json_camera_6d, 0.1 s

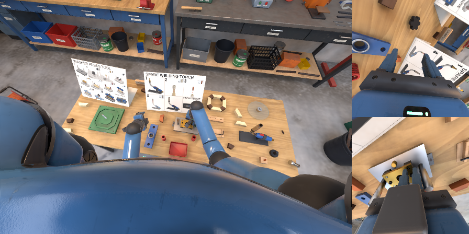R 116 42 937, 0 44 90, 92 35 -17, 13. L -213 9 869, -2 -24 97, -19 -95 -24, 65. Base. Camera 923, 0 -44 -90
{"right": {"position": [0.116, 0.042, 0.937], "rotation": [0.387, -0.829, 0.403, 0.922, 0.348, -0.169], "gripper": 0.013}, "left": {"position": [-0.213, 0.009, 0.869], "rotation": [-0.981, 0.191, 0.029, -0.193, -0.951, -0.241], "gripper": 0.065}, "base": [0.000, 0.000, 0.000]}

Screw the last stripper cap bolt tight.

{"right": {"position": [0.117, 0.041, 0.936], "rotation": [0.387, -0.830, 0.402, 0.922, 0.349, -0.166], "gripper": 0.023}, "left": {"position": [-0.213, 0.009, 0.869], "rotation": [-0.981, 0.190, 0.031, -0.192, -0.951, -0.242], "gripper": 0.065}, "base": [0.000, 0.000, -0.001]}
